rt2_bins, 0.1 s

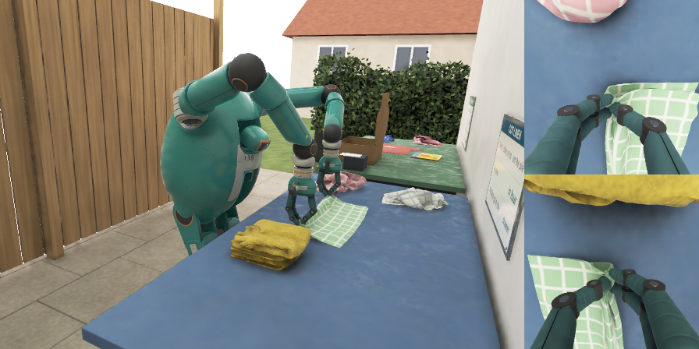R 407 -167 864, 1 0 -100, -100 0 -1, 0, tips 0 -9 145, 12 4 145, -12 3 146. L 395 174 866, 2 2 -100, 100 -1 2, 0, tips 0 5 146, 12 -5 146, -12 -7 147. Base. Camera 761 -1164 1290, -43 87 -26, 89 45 4

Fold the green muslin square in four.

0 124 128 126 128 128 128 255 128 128 128 128 128 128 128 128 128 123 128 124 128 128 128 255 128 128 128 128 128 128 128 128 128 128 128 128
